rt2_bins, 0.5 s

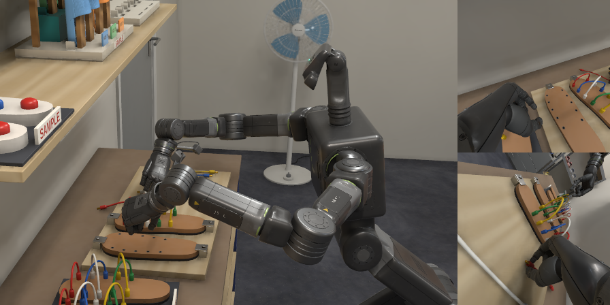R 589 -76 34, 34 -1 -94, 0 100 -1, 2, tips 16 35 124, 16 60 125, 7 45 63, -10 43 56, -22 42 51. L 585 320 152, -7 -47 -88, -99 15 0, 10, tips 15 -29 124, 15 -64 126, 6 -44 74, -10 -40 66, -21 -39 60. Base. Camera 469 1746 911, -6 -93 -37, -100 5 3

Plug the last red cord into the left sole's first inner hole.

0 128 128 128 128 128 128 233 128 125 128 128 131 128 128 128 130 128 127 130 127 127 129 128 128 128 128 128 128 228 128 128 128 128 128 128 128 128 128 128 128 128 128 128 128 128 128 128
